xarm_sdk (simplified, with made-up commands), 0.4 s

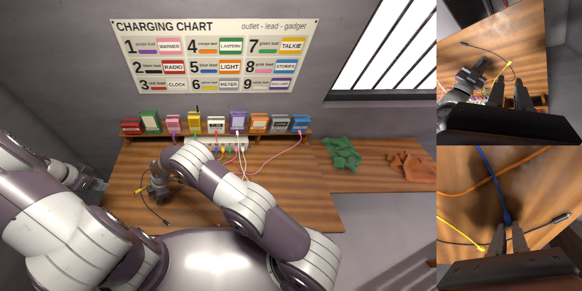R 320 267 842, -15 26 -95, -87 -49 0, 17. L 301 419 1026, 25 -19 -95, 49 87 -5, 24. Base. Head 0 52. Camera 16 4 1621, 61 0 -79, 0 -100 0
right.set_servo_cartesian([320.2, 267.3, 842.0, -179.9, 17.5, -60.7])
right.set_gripper_position(156)
left.set_servo_cartesian([300.8, 418.8, 1026.3, -176.9, 18.1, 151.7])
left.set_gripper_position(214)
base.move(0.0, 0.0, 0.0)
head.move(-0.1, 52.0)

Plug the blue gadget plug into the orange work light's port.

right.set_servo_cartesian([327.6, 253.8, 835.9, -179.8, 17.6, -60.7])
left.set_servo_cartesian([300.8, 418.2, 1026.4, -176.9, 18.1, 151.7])
